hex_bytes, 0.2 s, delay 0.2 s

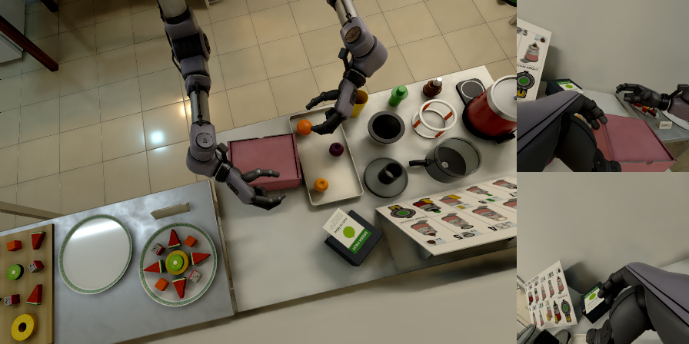R -26 766 200, 92 35 17, 18 0 -98, 48, tips 15 16 124, 23 79 126, 5 78 125, -11 40 66, -27 37 60. L 83 766 404, -84 53 -15, -18 0 98, 58, tips 15 -10 124, 24 -83 125, 5 -83 125, -11 -40 66, -27 -37 60. Base. Camera 938, -10 95 30, 99 10 0

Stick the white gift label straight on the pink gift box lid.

7F77F980080080080081080080080080080080080080080080080080080080080080080080080080080066480080080080080080080080080080080080080080080086598490D
